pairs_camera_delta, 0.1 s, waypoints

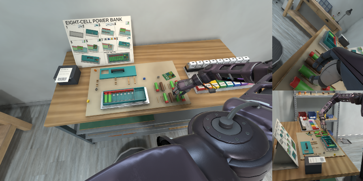R 243 25 661, -12 56 82, -98 4 -18, 19, tips 12 23 105, 20 55 105, 5 55 105, -8 34 56, -17 33 50. Base. Camera 613, 0 -55 -84

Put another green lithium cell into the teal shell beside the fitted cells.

position x=+0 y=+7 z=+11 rotation rx=+0.0 ry=+0.2 rz=-0.3 thumb thumb_x=+0 thumb_y=+1 thumb_z=-1 index index_x=+0 index_y=+0 index_z=+0 middle middle_x=+0 middle_y=+0 middle_z=+0 ring ring_x=+0 ring_y=+0 ring_z=-1 little little_x=+0 little_y=+1 little_z=-1 | base forward=+0 left=+0 turn_left=+0.0
